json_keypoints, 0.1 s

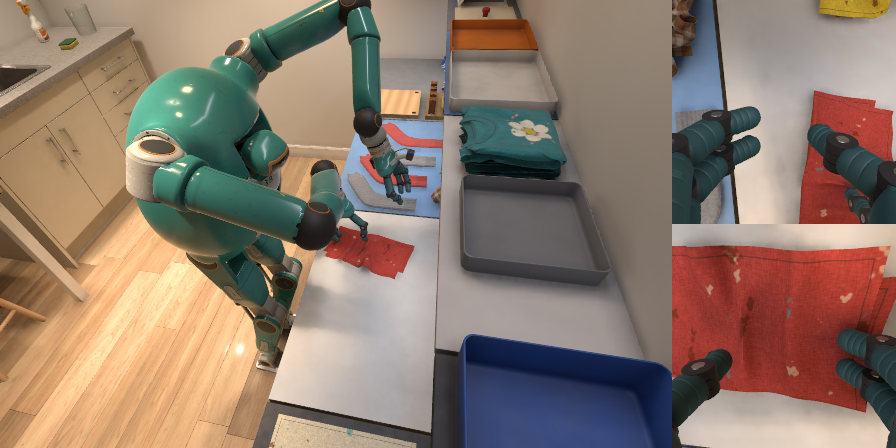R 344 17 41, 27 -5 -96, -95 17 -27, 73, tips 0 -46 146, 12 45 147, -12 45 147. L 484 89 165, 42 -7 -91, -16 -99 0, 32, tips 0 25 146, 12 -24 146, -12 -24 147. Base. Camera 526 -729 877, -20 67 -71, 97 22 -7
{"right": {"points": [311.8, 22.6, 156.3, 388.3, 8.8, 53.7, 299.9, 24.6, 28.1], "thumb": [0.0, -45.6, 145.7], "index": [11.5, 44.8, 146.5], "middle": [-11.5, 45.0, 146.6]}, "left": {"points": [433.7, 96.9, 273.4, 479.4, 63.2, 164.5, 487.9, 115.0, 164.6], "thumb": [0.0, 25.3, 145.6], "index": [11.5, -24.2, 146.3], "middle": [-11.5, -24.3, 146.6]}, "base": [0.0, 0.0, 0.000]}

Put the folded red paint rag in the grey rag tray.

{"right": {"points": [321.2, 21.2, 170.4, 393.9, 8.1, 64.8, 304.3, 24.2, 42.7], "thumb": [0.0, -45.9, 145.7], "index": [11.5, 45.1, 146.5], "middle": [-11.5, 45.4, 146.5]}, "left": {"points": [433.8, 97.0, 273.5, 479.5, 63.4, 164.6, 487.9, 114.9, 164.7], "thumb": [0.0, 25.1, 145.5], "index": [11.5, -24.8, 146.5], "middle": [-11.5, -24.4, 146.7]}, "base": [0.1, 0.0, 0.000]}
